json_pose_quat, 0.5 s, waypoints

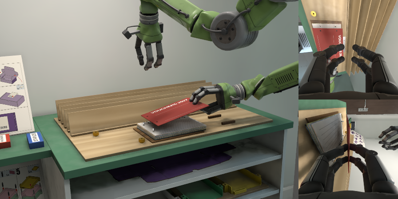R 396 132 914, 23 96 -16, 0 16 99, 0, tips 18 -5 145, 18 7 146, -18 6 146, -18 -5 145. L 439 288 1067, 32 -12 -94, 95 4 32, 18, tips 18 17 146, 18 -17 147, -18 -17 147, -18 17 147. Base. Camera -649 799 1257, 88 -41 -25, -43 -90 -3
{"right": {"position": [0.396, 0.132, 0.914], "rotation": [0.088, 0.073, 0.757, 0.644], "gripper": 0.000, "thumb": [0.018, -0.005, 0.145], "index": [0.018, 0.007, 0.146], "middle": [-0.018, 0.006, 0.146], "ring": [-0.018, -0.005, 0.145]}, "left": {"position": [0.439, 0.288, 1.067], "rotation": [0.160, 0.688, 0.705, 0.069], "gripper": 0.018, "thumb": [0.018, 0.017, 0.146], "index": [0.018, -0.017, 0.147], "middle": [-0.018, -0.017, 0.147], "ring": [-0.018, 0.017, 0.147]}, "base": [0.000, 0.000, 0.000]}

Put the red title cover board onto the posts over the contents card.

{"right": {"position": [0.395, 0.148, 0.908], "rotation": [0.085, 0.067, 0.774, 0.624], "thumb": [0.018, 0.025, 0.124], "index": [0.018, -0.036, 0.111], "middle": [-0.018, -0.036, 0.111], "ring": [-0.018, 0.035, 0.112]}, "left": {"gripper": 0.019, "index": [0.018, -0.018, 0.146], "middle": [-0.018, -0.017, 0.146], "ring": [-0.018, 0.017, 0.146]}}
